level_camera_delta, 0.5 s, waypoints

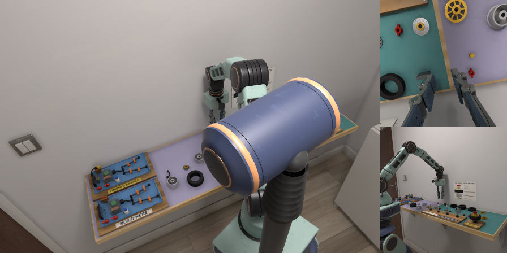R 33 916 951, 0 100 -1, -89 -1 -45, 34. Base. Camera 1005, -8 70 71, 99 11 0

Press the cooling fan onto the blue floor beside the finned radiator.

R540510529501500500500 B500500500
